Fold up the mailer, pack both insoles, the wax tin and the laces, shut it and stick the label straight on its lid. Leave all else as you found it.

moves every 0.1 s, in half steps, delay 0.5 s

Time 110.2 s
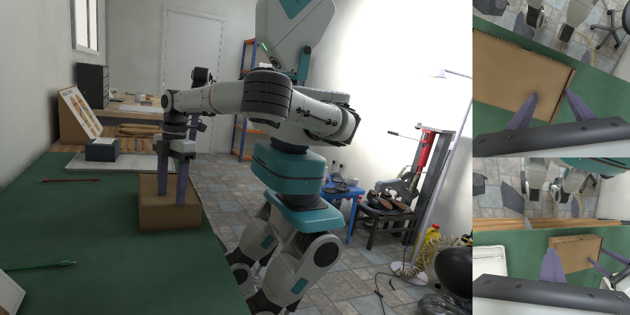C516 R461568503497595467517468407000e474523597 L461591428501600494575495434072e510511377

hold
R500502500
hold
R512504490492512483534 L500490498500508500460
R531508468477532450500e509508507 L505462497506520501460e502496500
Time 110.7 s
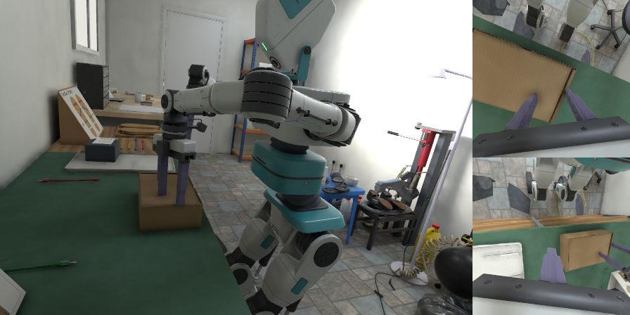C516 R457567511496595469514470406000e480523602 L461591428501600494575495434072e510511377

R537504453466546426500e514514512 L511438494512528504460e537476471
R528488449465554420500 L522432489515530506460
R511478455469554425500 L526438486514528504464
R493474463472552429500 L526450486512524504500
R472470472472554429500 L522462489508518503500
R449464478473560425500 L517476492506512501500
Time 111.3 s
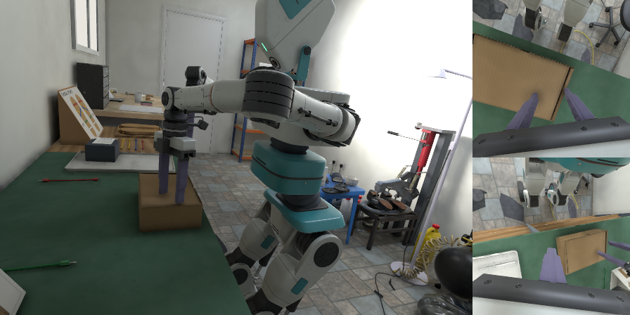C516 R461568508508592462497462408000e480524603 L461588428501600496570497428058e511510376

R431466490475560426500 L511486496504508499500
R419472502476558430500
R404478520476558430500
R385486538474562427500
R379498551476562430500
